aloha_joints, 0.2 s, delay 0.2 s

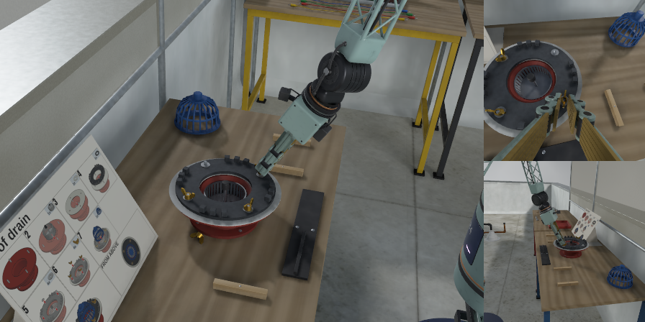R joints -15 29 135 -120 17 -30, 690 82 135, 45 -14 -88, -30 -95 0, 16. Torso joints 146. Base. Camera 517 1266 931, 16 -82 -55, -97 -23 5
[-0.253, 0.499, 2.364, -2.093, 0.296, -0.523, 0.09, 0.146, 0.000, 0.000, 0.000]

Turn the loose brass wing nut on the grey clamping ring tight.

[-0.242, 0.467, 2.335, -1.823, 0.250, -0.802, 0.09, 0.146, 0.000, 0.000, 0.000]
